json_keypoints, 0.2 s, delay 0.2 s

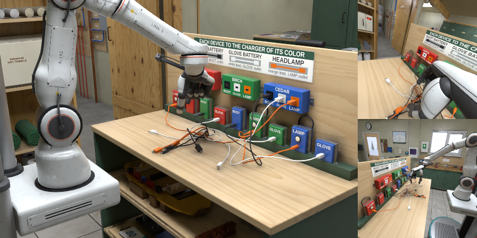R 555 79 164, -3 34 -94, 82 55 17, 45, tips 22 21 175, 21 112 176, 8 61 106, -14 57 94, -30 55 84. Base. Camera -312 -1111 570, 55 78 -30, 81 -58 -2
{"arm": {"points": [558.5, 38.4, 276.6, 528.6, 61.6, 158.2, 581.5, 97.1, 169.5], "thumb": [21.7, 20.9, 174.9], "index": [21.2, 112.4, 176.3], "middle": [8.4, 61.5, 105.6], "ring": [-13.9, 57.2, 93.6], "little": [-30.1, 55.4, 84.2]}, "base": [0.0, 0.0, 0.000]}

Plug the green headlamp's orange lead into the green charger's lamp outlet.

{"arm": {"points": [571.8, 52.7, 245.8, 526.8, 63.4, 130.4, 567.8, 113.1, 137.3], "thumb": [21.6, 21.4, 175.4], "index": [21.0, 112.5, 176.3], "middle": [8.4, 61.5, 105.7], "ring": [-14.0, 57.2, 93.6], "little": [-29.7, 55.5, 84.2]}}
